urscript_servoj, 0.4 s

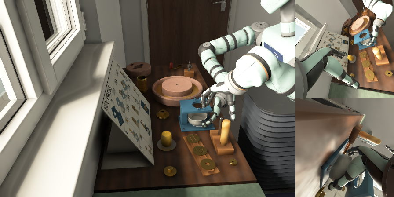R joints 97 15 -92 99 22 -75 43, 518 185 29, 92 0 -40, -1 100 -2, 81, tips 14 -16 100, 18 95 100, 4 97 101. L joints 67 91 -20 73 154 -114 -8, 531 455 251, 0 0 -100, -58 82 0, 81, tips 13 10 103, 18 -89 104, 3 -90 105. Torso joints 129. Base. Camera 735 1044 661, 1 -86 -52, -100 2 -5
servoj([1.6958, 0.2576, -1.5972, 1.7245, 0.3772, -1.3135, 0.7551]) # right
rq_move(0) # right
set_thumb([0.014, -0.016, 0.100]) # right
set_index([0.018, 0.095, 0.100]) # right
set_middle([0.004, 0.097, 0.101]) # right
servoj([1.1640, 1.5951, -0.3426, 1.2762, 2.6962, -1.9927, -0.1370]) # left
rq_move(0) # left
set_thumb([0.013, 0.010, 0.103]) # left
set_index([0.018, -0.089, 0.104]) # left
set_middle([0.003, -0.090, 0.105]) # left
set_torso([0.129])
set_base([0.000, 0.000, 0.0000])

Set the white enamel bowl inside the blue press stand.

servoj([1.6986, 0.2611, -1.5976, 1.7151, 0.3741, -1.2975, 0.7504]) # right
set_thumb([0.013, -0.015, 0.100]) # right
set_index([0.018, 0.095, 0.101]) # right
servoj([1.1649, 1.5948, -0.3431, 1.2760, 2.6959, -1.9934, -0.1363]) # left
set_base([0.000, 0.000, -0.0001])
